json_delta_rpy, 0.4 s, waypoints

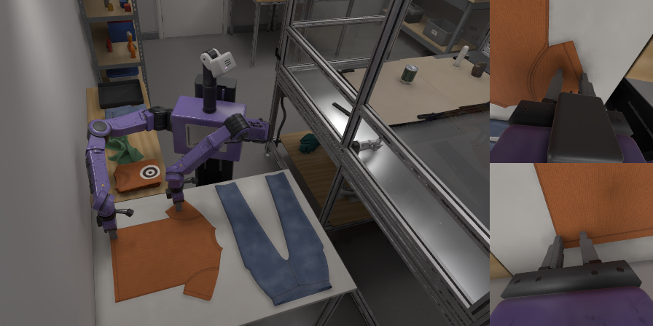R 579 -315 17, 0 0 -100, 90 43 0, 33. L 389 -84 19, -1 0 -100, -90 -44 0, 33. Base. Camera 1378 251 1329, -71 -3 -70, -12 99 7

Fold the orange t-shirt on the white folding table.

{"right": {"position": {"x": -0.3, "y": 0.8, "z": -6.5}, "rotation": {"roll": 0.0, "pitch": -0.1, "yaw": 0.0}}, "left": {"position": {"x": -0.3, "y": 0.0, "z": -8.0}, "rotation": {"roll": -0.1, "pitch": -0.1, "yaw": 0.1}}, "base": {"forward": 0.8, "left": 0.0, "turn_left": 0.1}}
